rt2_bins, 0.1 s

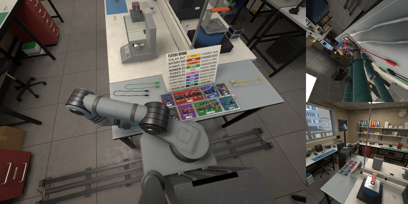R 282 143 924, 4 -90 -44, -1 44 -90, 27. Base. Camera 3 158 1707, 46 -8 -89, -17 -98 0

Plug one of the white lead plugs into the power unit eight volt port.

0 128 127 126 128 128 128 202 128 128 128
